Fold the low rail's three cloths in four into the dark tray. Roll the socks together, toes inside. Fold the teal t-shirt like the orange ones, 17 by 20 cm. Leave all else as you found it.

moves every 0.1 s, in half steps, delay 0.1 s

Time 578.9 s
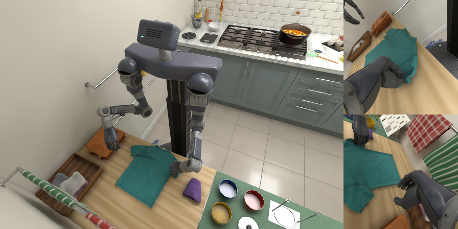C549 R397738398502600492532492406030t515524624i521569625m504569626r488570622l472572609e436728465 L491778371500600500590500456000t515462626i521449626m505450625r488453621l472451609e528727429

L495502505
L495504505
L495504505
L497502503
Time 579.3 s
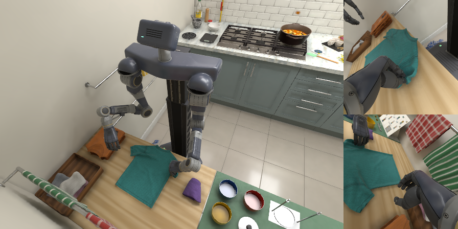C549 R397738398502600492532492406030t515524624i521569625m504569626r488570622l472572609e436728465 L490778371500600500590500456000t515462626i521449626m505450625r488453621l472451609e528727429

hold
hold
hold
L500494502
L500490502499500498500
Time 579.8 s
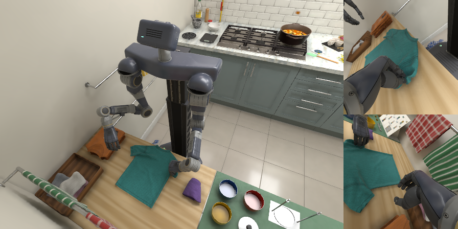C549 R397738398502600492532492406030t515524624i521569625m504569626r488570622l472572609e436728465 L490777371500600500590500456000t515462626i521448626m505450625r488453621l472451609e528727429

L498488501
L497486503499500498500
L499484504499500498500
L499484504499500498500
